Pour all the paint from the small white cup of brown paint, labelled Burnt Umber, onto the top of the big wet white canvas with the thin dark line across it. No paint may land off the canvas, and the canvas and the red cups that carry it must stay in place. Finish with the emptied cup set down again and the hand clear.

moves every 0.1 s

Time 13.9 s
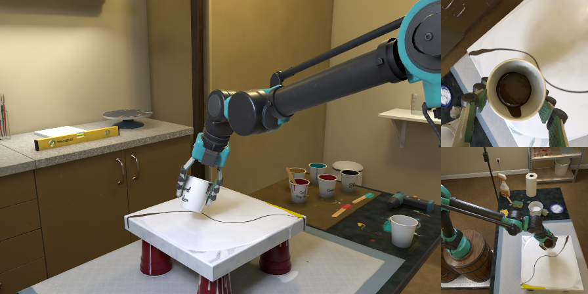C515 R482597487468592523594533500067

hold
hold
hold
hold
hold
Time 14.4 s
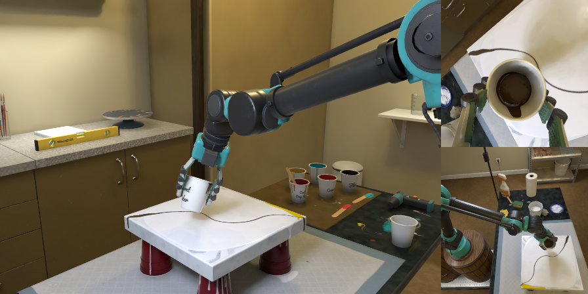C515 R482597487468592523594533500067

hold
hold
hold
hold
hold
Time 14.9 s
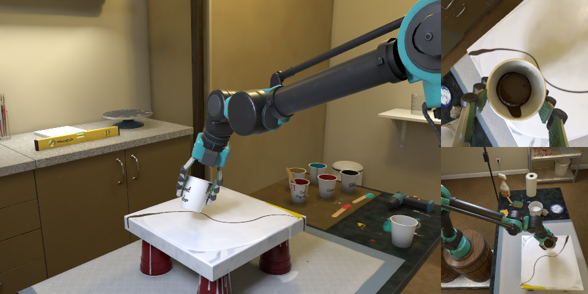C515 R482597487468592523594533500067

hold
hold
hold
hold
hold
